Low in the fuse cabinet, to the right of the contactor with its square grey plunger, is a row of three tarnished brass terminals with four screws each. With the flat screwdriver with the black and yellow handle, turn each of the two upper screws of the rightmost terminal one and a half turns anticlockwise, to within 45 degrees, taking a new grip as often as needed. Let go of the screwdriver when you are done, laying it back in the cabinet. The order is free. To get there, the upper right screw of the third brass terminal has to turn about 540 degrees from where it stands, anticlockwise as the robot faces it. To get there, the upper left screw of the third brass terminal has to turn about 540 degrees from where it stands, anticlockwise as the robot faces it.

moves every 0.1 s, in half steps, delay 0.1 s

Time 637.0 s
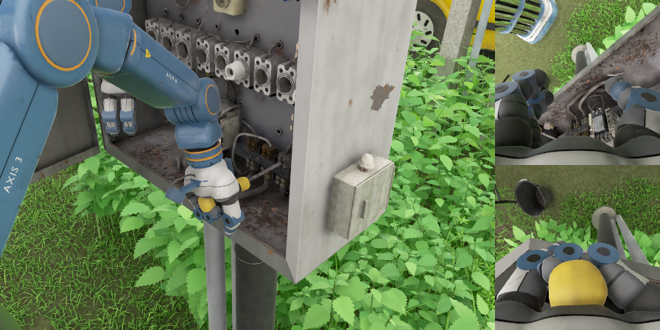C530 R486621408522596484429527566000t500480619i516485574m484485580e446528357 L438591454500600500495500600066t500545616i516456617m485457617e366532427

R510492492474500474500
R508494495484500485500
hold
R502498501499500497500
hold
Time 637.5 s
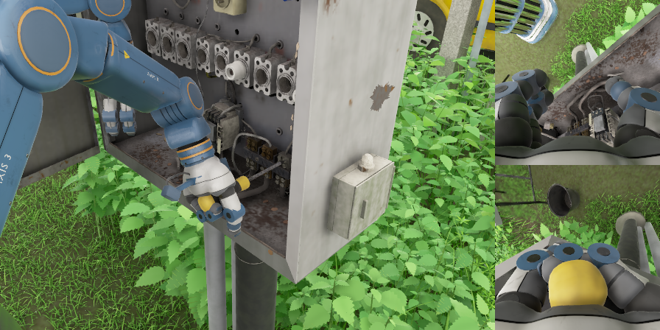C530 R487620407535588470435547560000t500480619i516485574m484485580e438533364 L438591453500600500495500600066t500545616i516456617m485457617e366532427

hold
R492500497504500505500
R483502494513500513500
R477504499528500527500
R479504510543500540500
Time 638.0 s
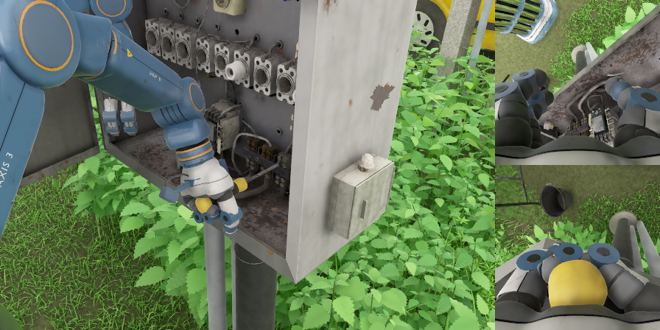C530 R486621406531591473433541562000t500480619i516485574m484485580e439531362 L439591454500600500495500600066t500545616i516456617m485457617e366532427

R478506524558500557500
R473502530570500569500
R474490529571500570500e631500401
R478482524567500565500e624524408
R479478522567500562500e619548415
